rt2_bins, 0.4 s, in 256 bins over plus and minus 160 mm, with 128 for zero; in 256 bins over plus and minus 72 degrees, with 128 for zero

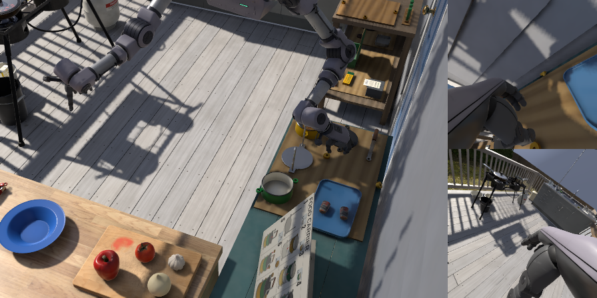R 576 -419 260, 13 -3 -99, -84 -53 -9, 96, tips 15 -12 123, 26 105 124, 5 106 125, -16 106 122, -40 102 103. L 135 538 110, -18 -2 -98, 50 -87 -7, 45, tips 15 -17 125, 23 -77 125, 5 -77 125, -11 -40 66, -27 -38 60. Base. Camera 1545 869 1500, -60 -37 -71, -53 85 1

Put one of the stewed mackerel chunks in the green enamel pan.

0 128 128 128 128 128 128 0 128 128 128 128 128 128 128 128 128 128 128 128 128 128 128 199 139 133 124 132 111 137 128 128 128 128 128 128 128 128 128 128 128 128 128 128 128 128 128 128
